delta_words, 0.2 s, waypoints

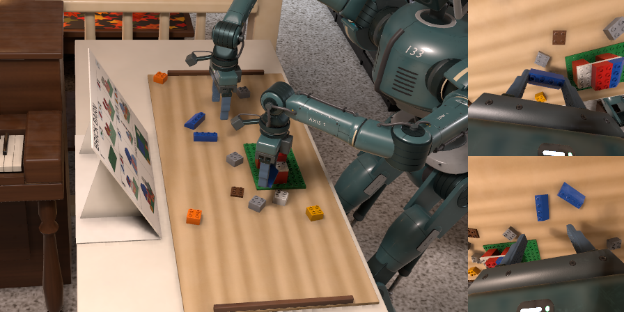R 60 1079 1695, 0 100 -1, -26 1 97, 80. L 177 1082 1420, 1 100 0, 31 -1 95, 63. Base. Camera 1189, 5 59 81, 100 -9 0

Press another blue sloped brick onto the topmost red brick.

R left 31 down 11 away 27 cw 19 L right 10 up 6 away 30 cw 20 close 10 B500500500
